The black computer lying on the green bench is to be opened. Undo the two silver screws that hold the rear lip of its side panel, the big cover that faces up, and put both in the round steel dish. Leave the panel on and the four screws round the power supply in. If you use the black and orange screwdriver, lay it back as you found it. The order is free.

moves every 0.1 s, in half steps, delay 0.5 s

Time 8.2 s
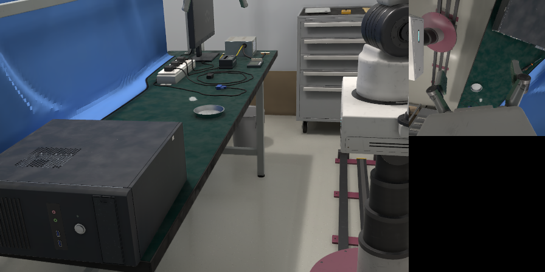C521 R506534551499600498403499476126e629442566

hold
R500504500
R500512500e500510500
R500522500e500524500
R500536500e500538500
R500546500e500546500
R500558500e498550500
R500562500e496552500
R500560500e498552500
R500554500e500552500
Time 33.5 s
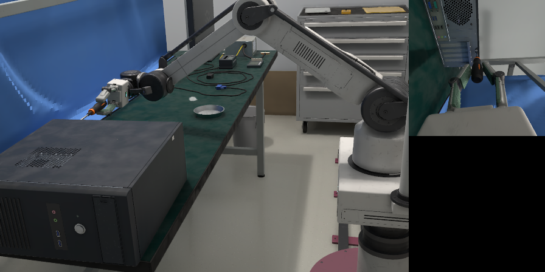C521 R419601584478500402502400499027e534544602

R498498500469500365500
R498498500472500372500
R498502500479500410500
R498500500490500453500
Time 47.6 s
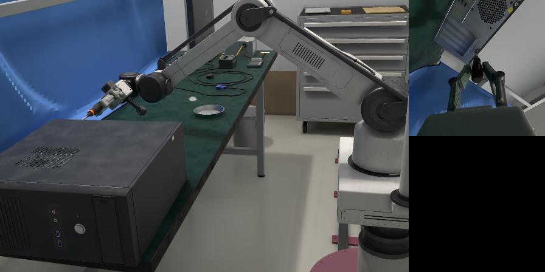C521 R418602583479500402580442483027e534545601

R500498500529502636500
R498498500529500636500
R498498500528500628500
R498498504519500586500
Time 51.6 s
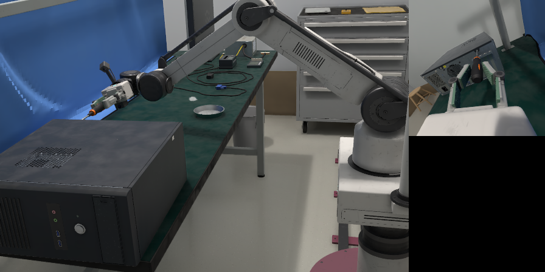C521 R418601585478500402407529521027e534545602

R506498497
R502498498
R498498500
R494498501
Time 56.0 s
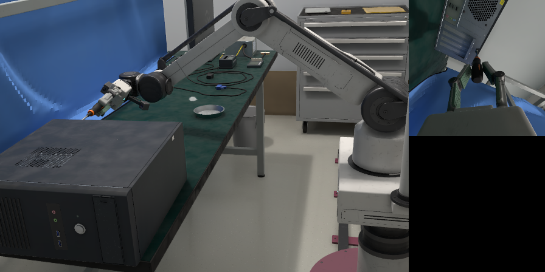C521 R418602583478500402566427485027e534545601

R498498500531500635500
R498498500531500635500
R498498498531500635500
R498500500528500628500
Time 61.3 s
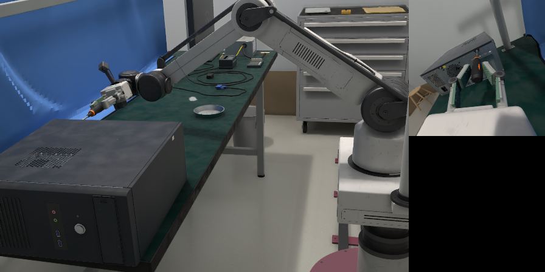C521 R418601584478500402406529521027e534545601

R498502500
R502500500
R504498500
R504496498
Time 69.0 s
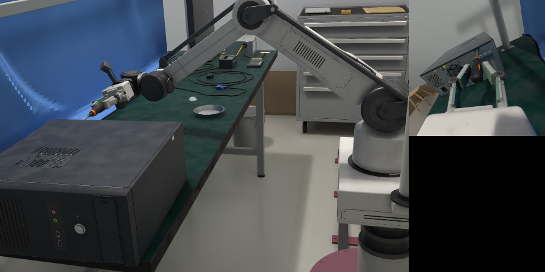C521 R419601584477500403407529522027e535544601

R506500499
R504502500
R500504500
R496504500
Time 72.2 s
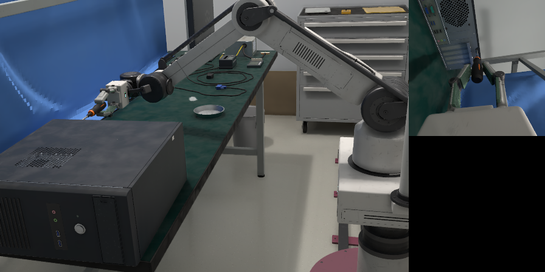C521 R418602584478500402512401498027e534544601

R498500498531500635500
R498498498531500635500
R502498498531502635500
R502498498531502635500
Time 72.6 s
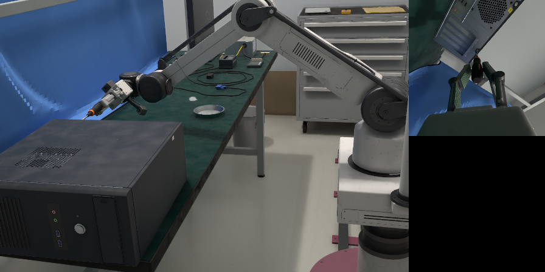C521 R418602584478500402580443482027e534545601

R498500498529500636500
R498498500531498635500
R498500500528498628500
R500500504519500586500
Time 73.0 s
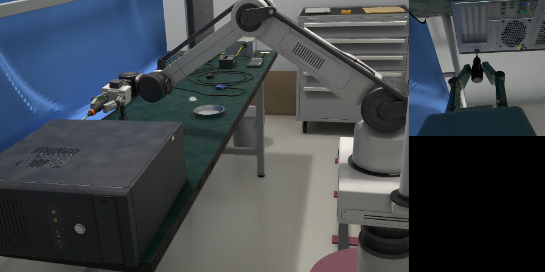C521 R418602584478500402595522479027e534545601

R505498507509502537500
R501500508497500490500
R501500508491500459500
R500502504482500422500
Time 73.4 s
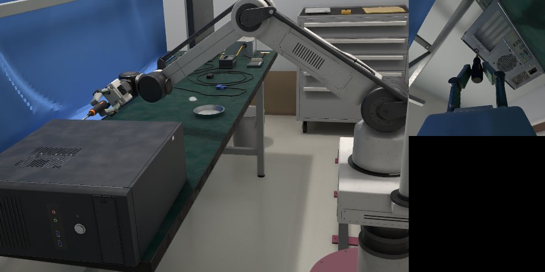C521 R418602584479500402548587489027e534545601

R502498502477500392500
R502500500473500374500
R500502500470500369500
R500502500470500367500
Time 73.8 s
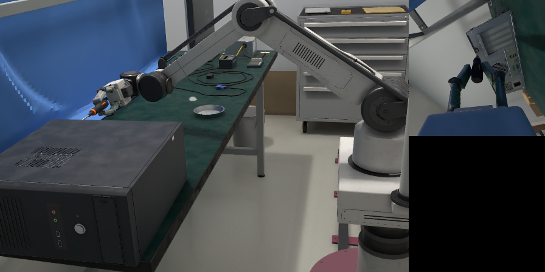C521 R418602585478500402529596493027e534545602

R500500500469500365500
R502500500469500365500
R502500500469500365500
R502500500469500365500
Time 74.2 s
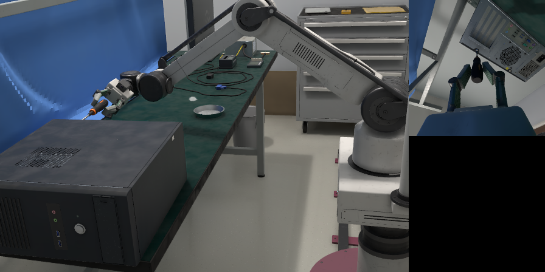C521 R418602585478500402579559482027e534545602

R502498500469500365500
R502498500469500365500
R500498500469500365500
R500502500467500365500
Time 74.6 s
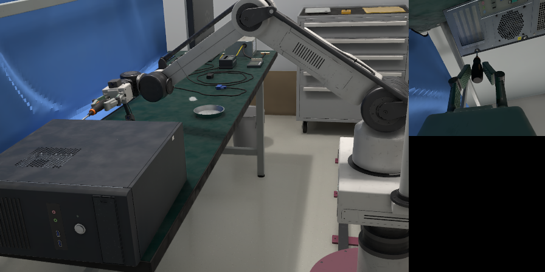C521 R418602585478500402595480478027e534545602

R500500500467500365500
R500498500469500365500
R502498500469500365500
R500498500469500365500
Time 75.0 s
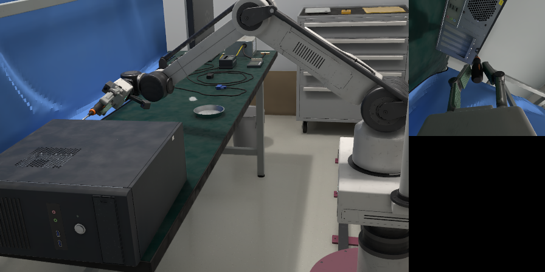C521 R419602585478500402549414489027e534544602

R500498500469500365500
R498498500469500365500
R500498500469500365500
R498498500469500365500
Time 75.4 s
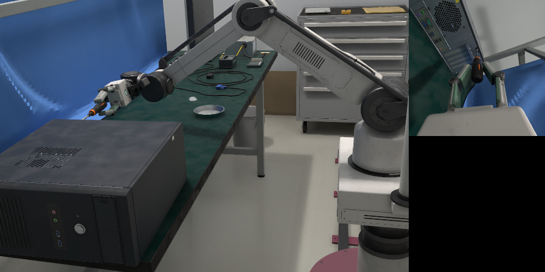C521 R419602585478500402471405507027e534545602

R498500500470500373500
R498500500479500410500
R500502500488500453500
hold
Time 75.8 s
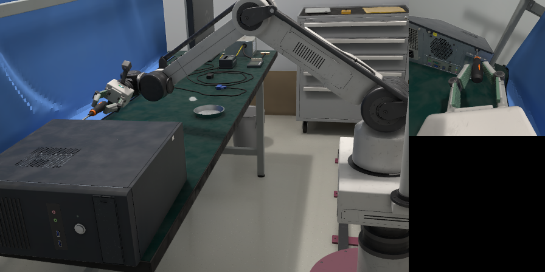C521 R419602585478500402411458520027e534544602

hold
hold
R498500496
R495500495
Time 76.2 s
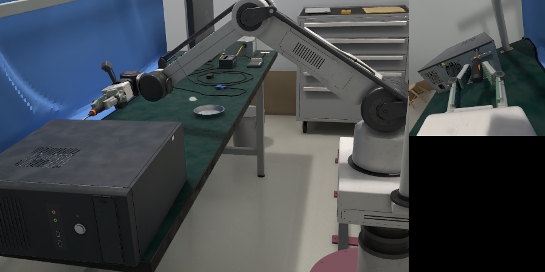C521 R418602585478500402406526521027e534545602

R497500492
R502498496
R505498495
R506498497
R502498498
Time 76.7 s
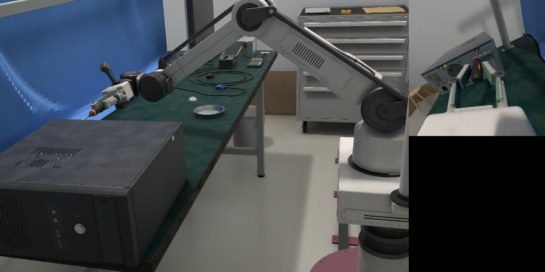C521 R418602585478500402407529521027e534545602

R498498500
R494500501
R494500501
R498498500
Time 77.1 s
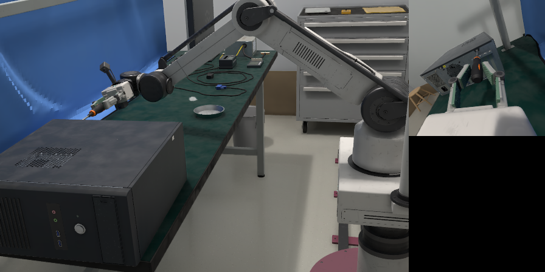C521 R418602584478500403407529521027e534544602

hold
R506498499
R506500499
R504502500
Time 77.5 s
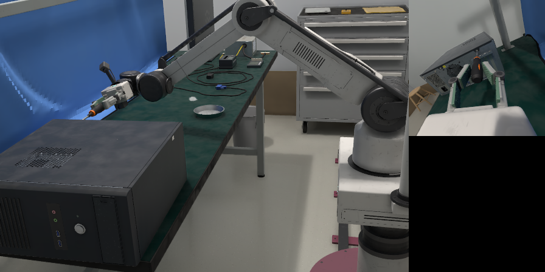C521 R418602584478500402407529521027e534544601

R500502500
R496504500
R496504500
hold
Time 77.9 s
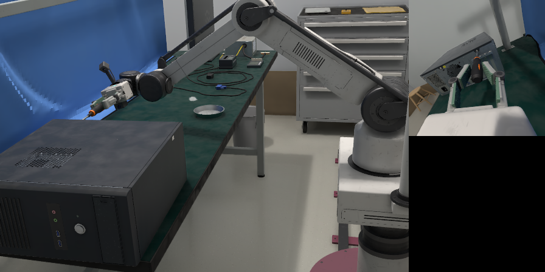C521 R418601584478500402407529521027e534545602

R502500500
R504498500
hold
R502498498
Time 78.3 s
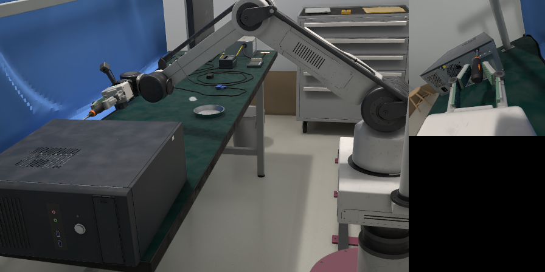C521 R418602584478499402407529521027e534545602

R500500496
R498500496
hold
hold
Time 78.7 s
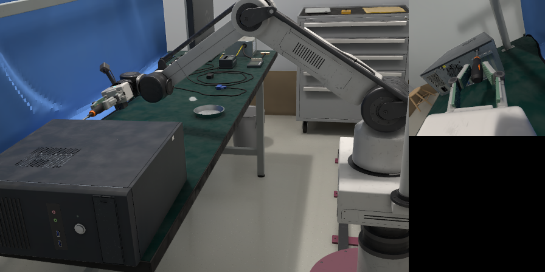C521 R418602584478499403407529521027e534545602

hold
R500498498507500521500
R500498498512500547500
R500500498518500582500
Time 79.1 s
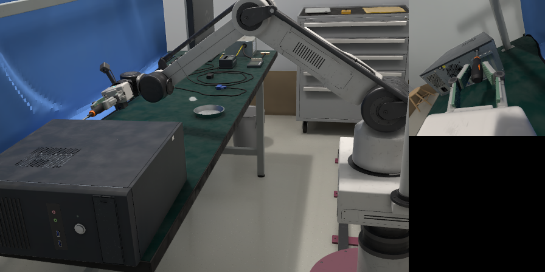C521 R418602584478500402407529521027e534544601

R502502498523500606500
R502502498527500622500
R502500498529500625500
R500500498530500627500
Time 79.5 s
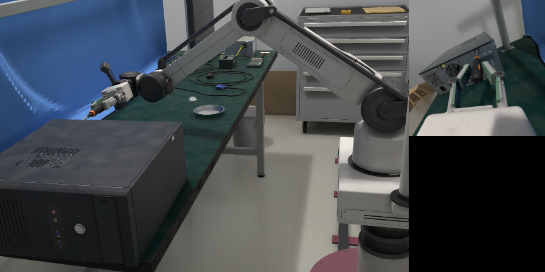C521 R418602584478500402405522521027e534545601

R500502498530500627500
R500502498530500629500
R500502498530500629500
R500502498530500627500
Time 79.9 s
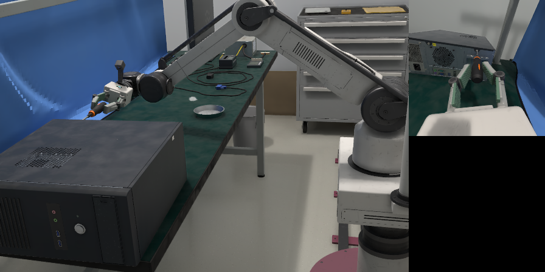C521 R418602584478500403411460521027e534544601

R500502498530500627500
R498502498530500627500
R498500500529500621500
R500500504520500582500
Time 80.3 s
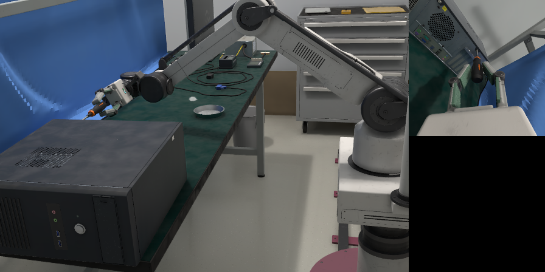C521 R418602584478500403464407509027e534544601

R501502508508500535500
R501500508499500488500
R501500508491500459500
R502498504485500427500
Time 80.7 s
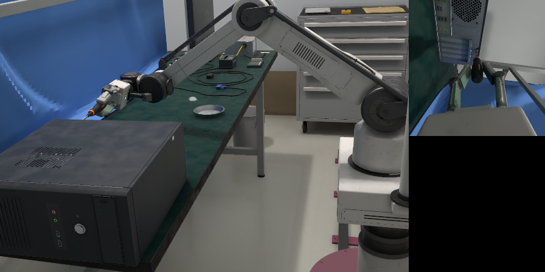C521 R418602584478499403538408492027e534545601

R502498502478500402500
R502498500474500386500
R500500500471500381500
R500500500471500379500
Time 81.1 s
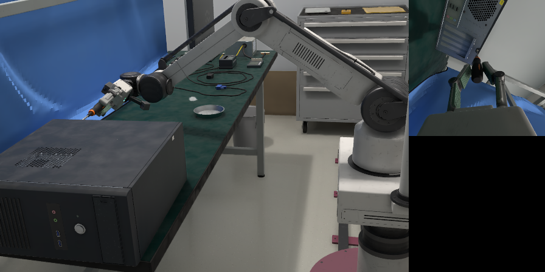C521 R418602585478500402555418488027e534545602

R500500500471500379500
R500496500473500378500
R500498500473500378500
R500498500473500376500
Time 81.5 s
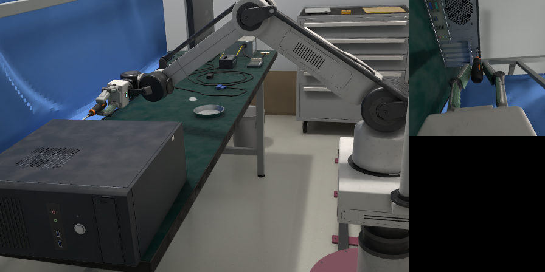C521 R419602585478500402501400499027e534545602

R500500500471500377500
R500500500471500377500
R500500500471500379500
R498498500473500378500
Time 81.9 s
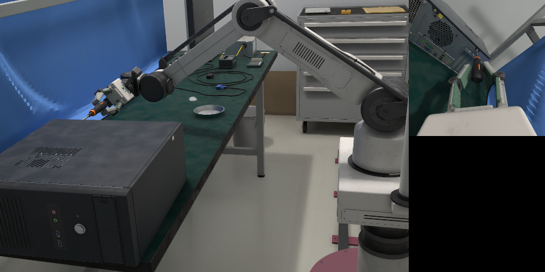C521 R419602585478500402434426515027e534545602

R498498500473500378500
R498498500473500378500
R500500500474500384500
R500498500482500418500
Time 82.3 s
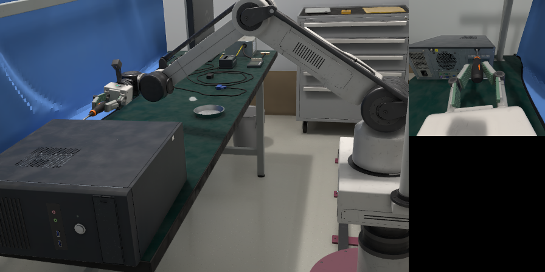C521 R419602585478500402403493522027e534545602

hold
R500500500496500486500
hold
hold
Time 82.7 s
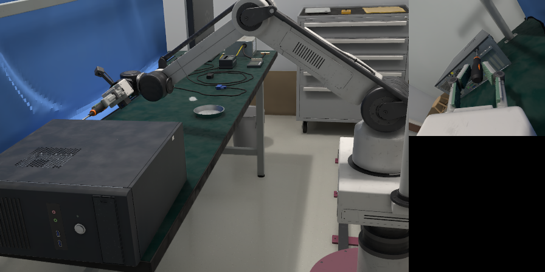C521 R418602585478500402424563517027e534545602

R498502496
R495504495
R497502494
R500498496
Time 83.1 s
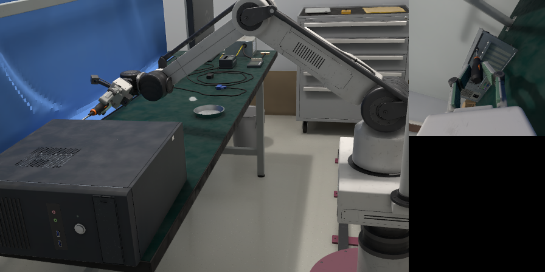C521 R418602585478500402444582513027e534545602

R504494498
R504494498
R500498498
hold
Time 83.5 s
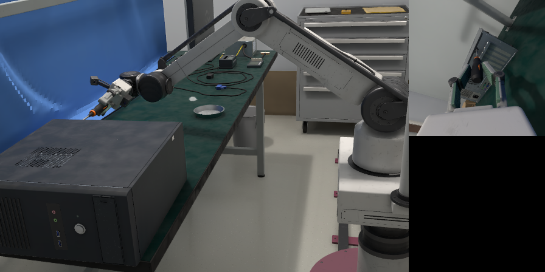C521 R418602585478500402444582512027e534545602

R494504501
R494504501
R496500500
R500498500
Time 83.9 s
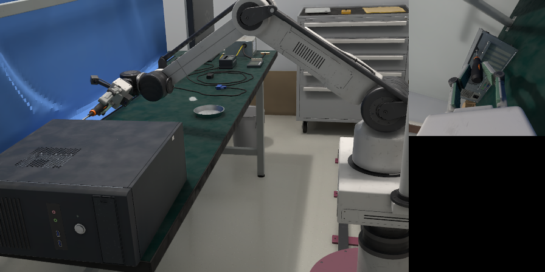C521 R418602584478500403444582513027e534544602

R504496500
R506496499
R504500500
R502502500
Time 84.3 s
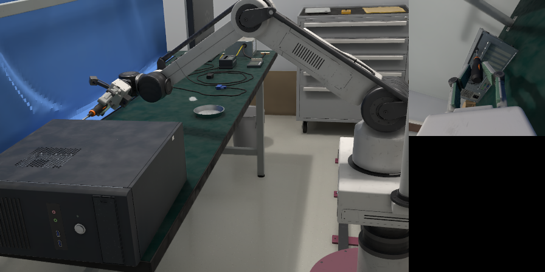C521 R418602584479499402444582512027e533545602

R500506500
R500506500
hold
R502500500
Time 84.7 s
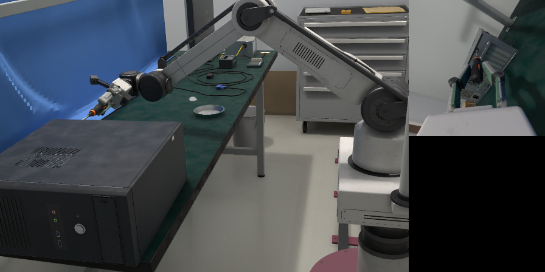C521 R418602584477500403444582513027e534545602

R502496500
R500494498
R500496498
R498500496
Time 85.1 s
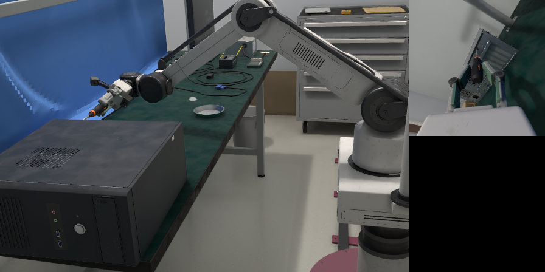C521 R418602584478499402444582512027e534545602

hold
R498500498
hold
hold
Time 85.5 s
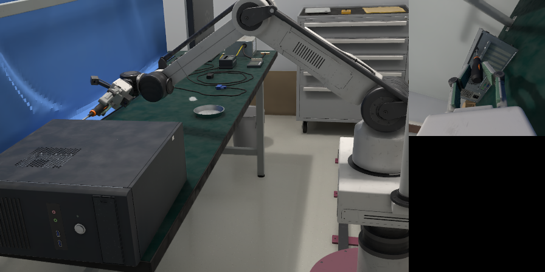C521 R418602584478500403444582513027e534544602

R500500498509500543500
R500500498519500586500
R500500498524500618500
R502498498528500617500
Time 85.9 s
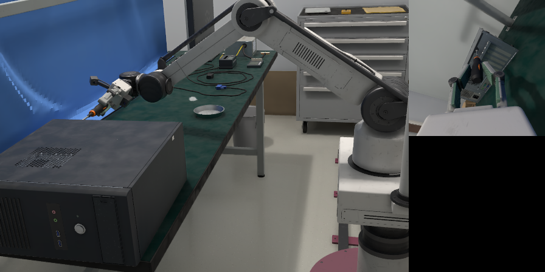C521 R418602584478500402444582512027e534545601

R500498498530496581500
R500498498535494538500
R500500498537492506500
R500500498540492495500
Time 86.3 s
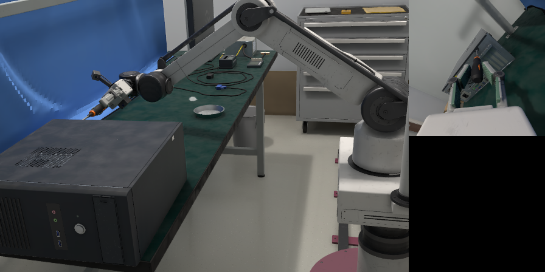C521 R418602584478500402422560517027e534545601

R500498498539494491500
R500498498539494491500
R500498498539494491500
R500498498537494491500
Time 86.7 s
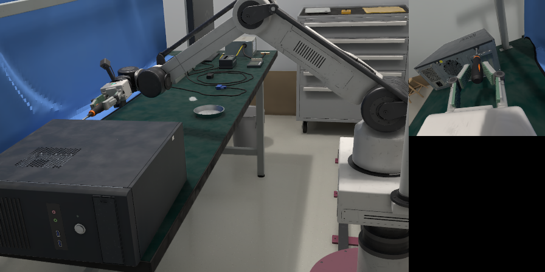C521 R418602584480508402404517521027e535543601

R500498498527496493500
R500500500
hold
hold
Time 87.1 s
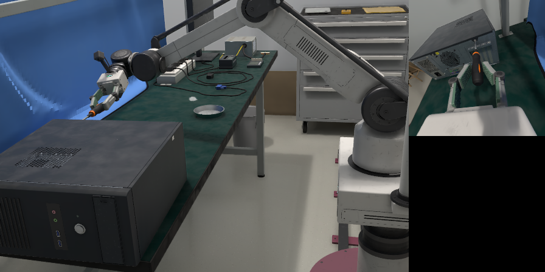C521 R418601584484531406404517522027e537538598

hold
R500500500504500514500
R498500500506498530500
R502500500509500539500
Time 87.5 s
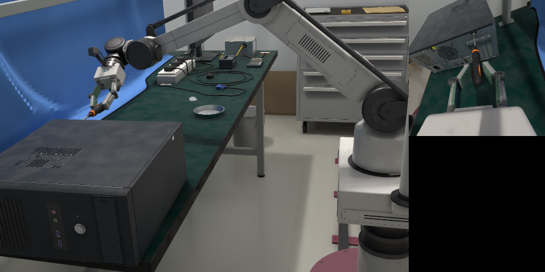C521 R418601583488545412404517522027e539535596

R502500500509500543500
R502500500509500543500
R502500500509500543500
R500500500509498543500
R502498500511500543500
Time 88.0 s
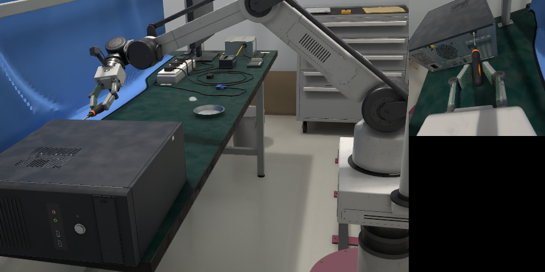C521 R418601584485546412403510521027e540534595

R502498500511500543500
R502502500507500539500
R500510500497500527500
R500520500486500514500
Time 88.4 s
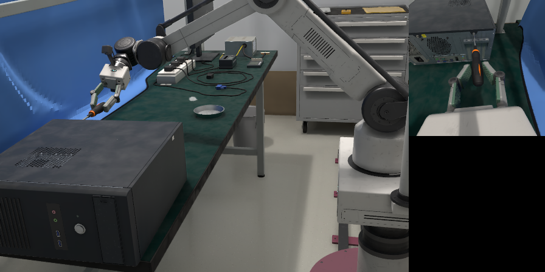C521 R418601583473545415404483521027e545528594

R500528500476500503500
R500530502474498499500
R500524504477498493500
R499514506484496488500
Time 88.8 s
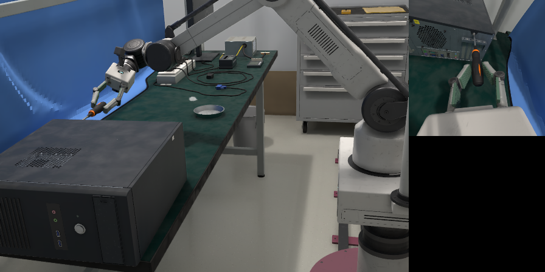C521 R418601583462542417411458519027e549524593

R503506510489496479500
R504500516493496473500
R505500522492494469500
R505500526492494467500
